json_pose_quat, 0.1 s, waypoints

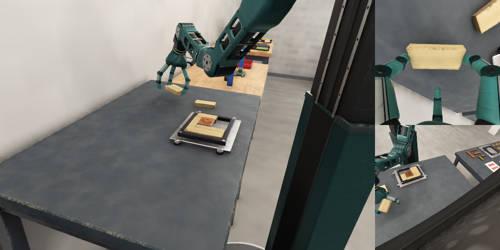R 351 -476 73, 20 15 -97, -15 98 12, 108, tips 0 -69 152, 54 31 152, -48 28 153. Camera 283 598 411, -1 -90 -44, -100 -1 5
{"arm": {"position": [0.351, -0.476, 0.073], "rotation": [0.105, -0.067, 0.990, 0.069], "gripper": 0.108, "thumb": [0.000, -0.069, 0.152], "index": [0.054, 0.031, 0.152], "middle": [-0.048, 0.028, 0.153]}}

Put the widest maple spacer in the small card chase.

{"arm": {"position": [0.311, -0.409, 0.081], "rotation": [0.101, 0.054, 0.992, 0.050], "gripper": 0.092, "thumb": [0.000, -0.064, 0.152], "index": [0.050, 0.029, 0.152]}}
